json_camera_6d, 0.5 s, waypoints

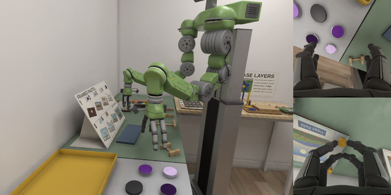R -161 65 1407, -11 97 23, 25 25 -93, 20, tips 19 -17 147, 18 19 146, -18 7 143, -18 -7 143. L 25 161 721, -4 97 25, -32 -25 91, 126, tips 18 74 147, 18 -74 147, -18 -74 147, -18 74 147. Base. Camera 478, 4 -97 -26
{"right": {"position": [-0.161, 0.065, 1.407], "rotation": [0.961, 0.042, 0.274, 0.255, 0.254, -0.933], "gripper": 0.020, "thumb": [0.019, -0.017, 0.147], "index": [0.018, 0.019, 0.146], "middle": [-0.018, 0.007, 0.143], "ring": [-0.018, -0.007, 0.143]}, "left": {"position": [0.025, 0.161, 0.721], "rotation": [-0.946, 0.046, -0.321, -0.322, -0.252, 0.912], "gripper": 0.126, "thumb": [0.018, 0.074, 0.147], "index": [0.018, -0.074, 0.147], "middle": [-0.018, -0.074, 0.147], "ring": [-0.018, 0.074, 0.147]}, "base": [0.000, 0.000, 0.000]}

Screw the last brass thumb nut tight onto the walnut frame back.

{"right": {"position": [-0.154, 0.060, 1.425], "rotation": [0.594, 0.298, -0.747, -0.800, 0.123, -0.587], "gripper": 0.005, "thumb": [0.019, -0.008, 0.143], "index": [0.018, 0.004, 0.141], "middle": [-0.018, 0.006, 0.142], "ring": [-0.018, -0.005, 0.142]}, "left": {"position": [0.025, 0.161, 0.721], "rotation": [-0.946, 0.045, -0.321, -0.322, -0.252, 0.913], "gripper": 0.126, "thumb": [0.018, 0.074, 0.147], "index": [0.018, -0.074, 0.147], "middle": [-0.018, -0.074, 0.147], "ring": [-0.018, 0.074, 0.147]}, "base": [0.000, 0.000, 0.000]}
